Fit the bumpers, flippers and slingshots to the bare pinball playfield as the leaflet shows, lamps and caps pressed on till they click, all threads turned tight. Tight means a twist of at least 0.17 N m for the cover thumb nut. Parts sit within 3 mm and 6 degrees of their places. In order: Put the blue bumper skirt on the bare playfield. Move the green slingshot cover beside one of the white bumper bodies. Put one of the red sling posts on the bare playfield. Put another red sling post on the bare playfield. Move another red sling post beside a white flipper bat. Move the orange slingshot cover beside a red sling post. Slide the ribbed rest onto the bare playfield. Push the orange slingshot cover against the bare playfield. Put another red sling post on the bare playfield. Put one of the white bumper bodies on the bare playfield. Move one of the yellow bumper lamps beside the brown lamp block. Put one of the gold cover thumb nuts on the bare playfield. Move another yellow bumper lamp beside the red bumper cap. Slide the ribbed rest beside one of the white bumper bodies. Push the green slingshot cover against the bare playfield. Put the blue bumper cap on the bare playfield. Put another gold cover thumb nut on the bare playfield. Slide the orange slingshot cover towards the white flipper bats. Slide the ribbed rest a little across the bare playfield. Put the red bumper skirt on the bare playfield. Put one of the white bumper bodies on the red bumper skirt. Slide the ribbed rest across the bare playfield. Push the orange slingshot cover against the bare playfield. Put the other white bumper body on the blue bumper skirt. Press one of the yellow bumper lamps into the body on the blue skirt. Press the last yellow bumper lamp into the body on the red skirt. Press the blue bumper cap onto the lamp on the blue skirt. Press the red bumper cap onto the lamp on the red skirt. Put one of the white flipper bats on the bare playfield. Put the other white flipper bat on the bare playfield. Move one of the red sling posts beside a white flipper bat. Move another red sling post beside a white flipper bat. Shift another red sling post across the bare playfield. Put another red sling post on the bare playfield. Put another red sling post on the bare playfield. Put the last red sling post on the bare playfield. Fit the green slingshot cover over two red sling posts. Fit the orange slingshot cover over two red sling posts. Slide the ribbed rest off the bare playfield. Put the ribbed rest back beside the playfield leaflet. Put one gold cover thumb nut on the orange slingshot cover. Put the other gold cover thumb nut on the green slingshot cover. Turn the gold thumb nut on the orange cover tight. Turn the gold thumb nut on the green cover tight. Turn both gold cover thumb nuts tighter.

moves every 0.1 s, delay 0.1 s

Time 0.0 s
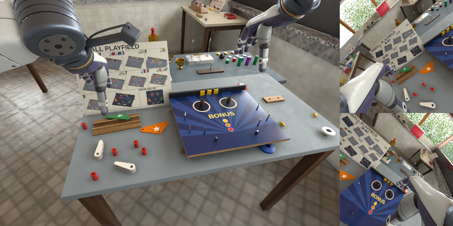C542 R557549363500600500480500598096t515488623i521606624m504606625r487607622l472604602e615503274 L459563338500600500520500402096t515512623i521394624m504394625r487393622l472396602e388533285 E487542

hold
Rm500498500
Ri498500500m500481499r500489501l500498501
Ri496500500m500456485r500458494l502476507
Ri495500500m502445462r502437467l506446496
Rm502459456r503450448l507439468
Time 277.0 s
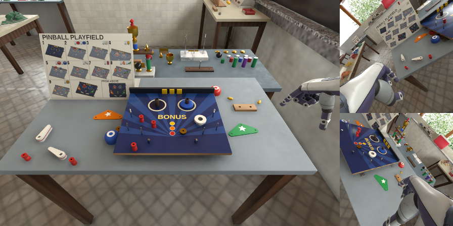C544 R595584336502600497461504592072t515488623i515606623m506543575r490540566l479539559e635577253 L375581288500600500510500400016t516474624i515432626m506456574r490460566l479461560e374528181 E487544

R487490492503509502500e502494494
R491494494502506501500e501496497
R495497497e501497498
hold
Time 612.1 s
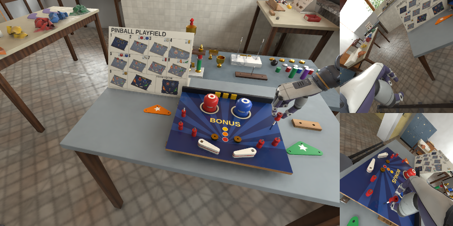C544 R595603352499600500403499524003t516533624i516559625m507545563r490542556l478541551e635557270 L374580288500600500510500401019t515476624i515430625m506456574r490460566l479461559e366575195 E487544

hold
hold
R500500500501500500500
R499501500501500501500
R499502500501500501500
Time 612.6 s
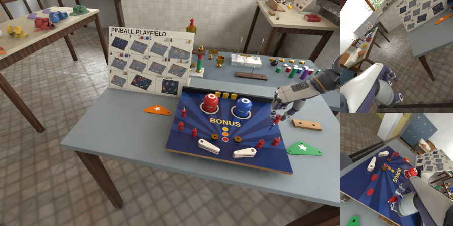C544 R596604352500600501403500524003t516533624i516559625m507545563r490542556l478541551e635556270 L374580288500600500510500401019t515476624i515430625m506456574r490460566l479461559e366575195 E487544

R499504500
R500507500
R500510500
R500513500
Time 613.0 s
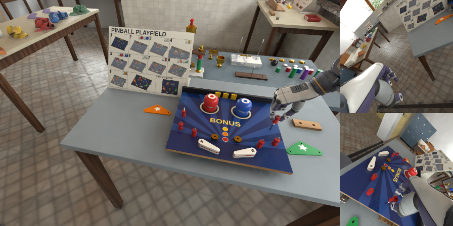C544 R595606352499600501403499524003t516533624i516559625m507545563r490542556l478541551e635556270 L374580288500600500510500401019t515476624i515430625m506456574r490460566l479461559e366575195 E487544

R500516500
R500517500
R500519500
R500515501
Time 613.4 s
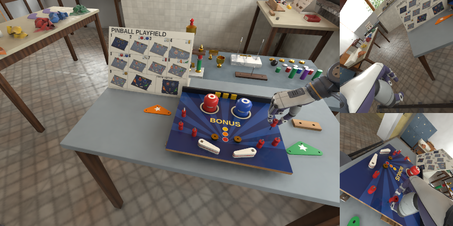C544 R595613352499600501403499524003t516533624i516558625m507545563r490542556l478541551e635557270 L374580288500600500510500401019t515476624i515430625m506456574r490460566l479461559e366575195 E487544

R500509500
R500504499t502514495i502489496r500501500l500501500
hold
hold
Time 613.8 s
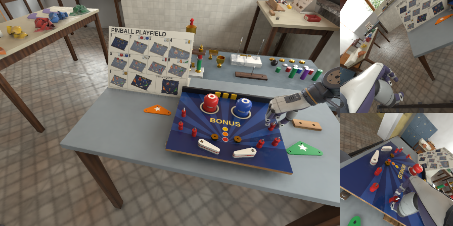C544 R595615352499600502403499524003t516533624i517558625m507545563r490543556l478542551e635558270 L374580288500600500510500401019t515476624i515430625m506456574r490460566l479461559e366575195 E487544

hold
Rt501507498i500494498
Rt500499500i500499500
Rt500498500i500502500
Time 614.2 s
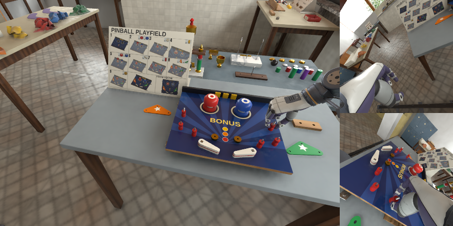C544 R595615352499600501403499524004t516533624i516559625m507545563r490543556l478542551e635558270 L374580288500600500510500401019t515476624i515430625m506456574r490460566l479461559e366575195 E487544

Rt500496500i500504500
Rt500495500i499507500m500500502r500499502l500499502
Rt500495500i499507500m500497504r500500504l500499503
Rt500497500m500498507r500499504l501498505
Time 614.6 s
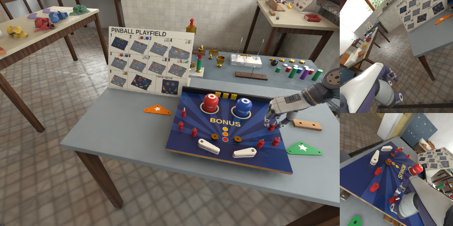C544 R595615352499600501403499524013t515527624i516566625m507544565r490542558l478541553e635558270 L374580288500600500510500401019t515476624i515430625m506456574r490460566l479461559e366575195 E487544

Rm500499507r500497504l502497504
Rm500501506r500498504l501498503
Rm500500502r500498503l500500504
R500496500m500500502r500500502
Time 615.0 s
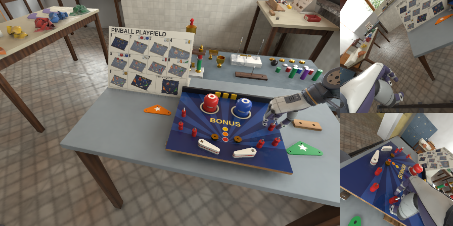C544 R595615352499600501403499524015t515526624i516568625m507543572r490540563l479539557e635558270 L374580288500600500510500401019t515476624i515430625m506456574r490460566l479461559e366575195 E487544

R500489500m499500502r500500502l500500502
R500477500
R500465500m500501501r500501502
R500462500i499500500
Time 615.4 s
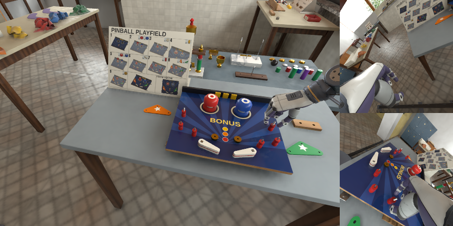C544 R595607352499600502403499524015t515526624i516568625m506543574r490540565l478539560e635556269 L374580288500600500510500401019t515476624i515430625m506456574r490460566l479461559e366575195 E487544

R500469500
R500482500
R500493500
hold
